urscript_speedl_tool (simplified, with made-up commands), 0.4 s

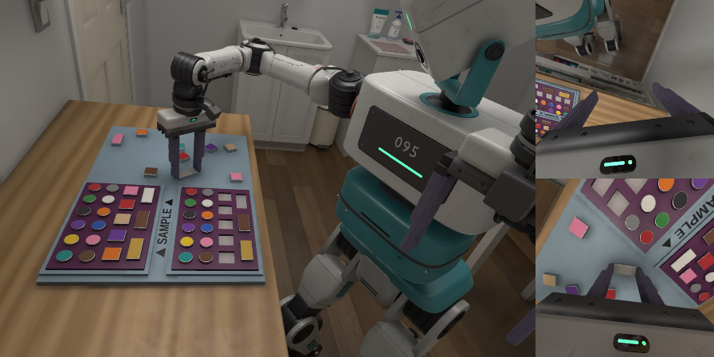R -127 530 739, 0 100 0, -76 0 -65, 51. L 270 298 262, 0 100 0, 56 0 -83, 128. Base. Camera 562, 9 58 81, 99 -15 0

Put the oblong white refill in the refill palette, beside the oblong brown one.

right: speedl(in_tool([0.006, -0.001, -0.032, 0.00, 0.00, -0.01]), a=5)
right: rq_move(173)
left: speedl(in_tool([0.000, 0.000, 0.000, 0.00, 0.00, 0.00]), a=5)
left: rq_move(0)
set_base([0.000, 0.000, 0.000])
